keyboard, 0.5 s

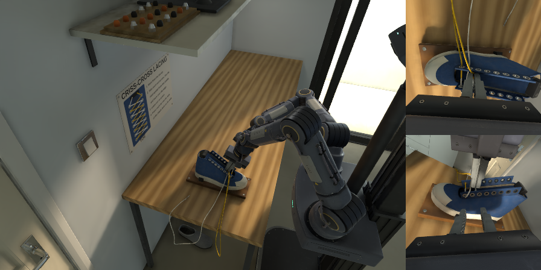R 161 941 928, -57 42 -71, -77 -56 30, 30. L 124 927 843, -34 93 13, -87 -36 33, 3. Base. Camera 1047, 0 65 76, 100 0 0

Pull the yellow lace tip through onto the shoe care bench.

R> a2 s6 x15 L> d4 f6 s2
